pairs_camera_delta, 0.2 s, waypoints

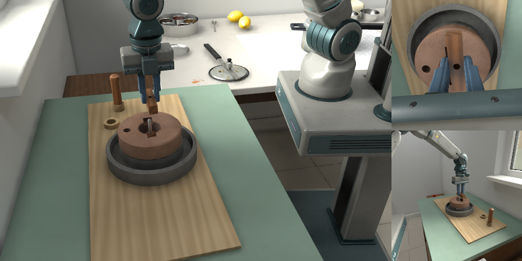R -107 -79 907, 0 82 57, 97 -14 21, 19. Camera 602, 0 -83 -56

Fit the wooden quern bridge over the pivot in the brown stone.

position x=-1 y=+19 z=-26 rotation rx=-0.5 ry=+0.8 rz=+0.6 grip=-19
